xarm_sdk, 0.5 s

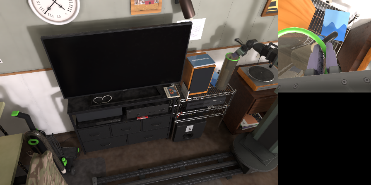R 56 -575 1104, 11 -50 -86, -98 -21 0, 10. Base. Camera 1583 200 2133, -39 -59 -71, -83 55 0
arm.set_servo_cartesian([56.1, -574.9, 1103.7, -179.7, -30.9, -77.9])
arm.set_gripper_position(89)
base.move(0.0, 0.0, 0.0)

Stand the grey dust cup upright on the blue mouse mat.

arm.set_servo_cartesian([-6.4, -667.4, 1104.4, -179.4, -30.7, -83.2])
arm.set_gripper_position(0)
base.move(0.2, -0.1, 0.0)
